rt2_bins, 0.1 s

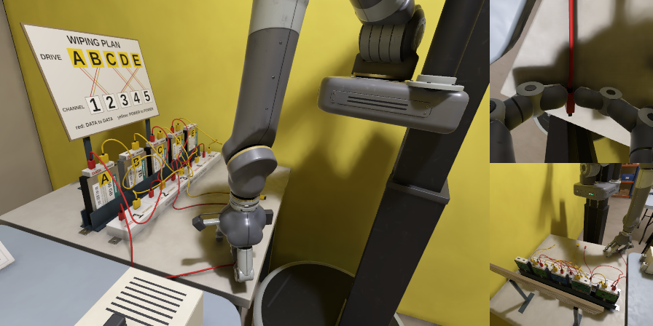R 186 400 14, 5 -4 -100, 75 -66 6, 5, tips 0 -16 158, 30 97 176, 0 12 159, -30 101 174. Base. Camera -53 755 454, 52 -76 -39, -80 -59 8

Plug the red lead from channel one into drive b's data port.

0 128 128 127 128 128 128 255 128 128 128 128 128 128 128 128 128 128 127 128 128 128 128
